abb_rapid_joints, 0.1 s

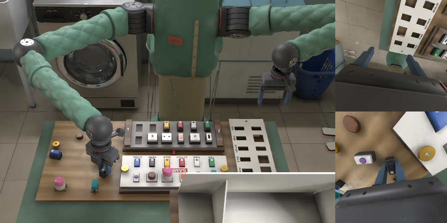R joints 99 46 -99 94 -84 87 -104, 844 -264 37, 0 0 -100, 48 88 0, 23. L joints 138 65 -123 124 112 -90 57, 592 343 181, 0 0 -100, 7 -100 0, 90. Torso joints 517. Base. Camera 1801 -2 1232, -73 -3 -68, -6 100 2
T_ROB_R: MoveAbsJ [99.4,45.9,-98.6,93.7,-83.9,87.4,-104.1], vmax, fine, tool0;
T_ROB_R: g_MoveTo 22.8;
T_ROB_L: MoveAbsJ [138.1,65.2,-122.8,124.1,111.7,-89.7,57.4], vmax, fine, tool0;
T_ROB_L: g_MoveTo 90.0;
Set_torso [517.0];
Set_base [0.0,0.0,0.0];

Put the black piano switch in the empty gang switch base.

T_ROB_R: MoveAbsJ [100.1,46.0,-98.1,93.5,-83.2,88.3,-104.0], vmax, fine, tool0;
T_ROB_R: g_MoveTo 13.8;
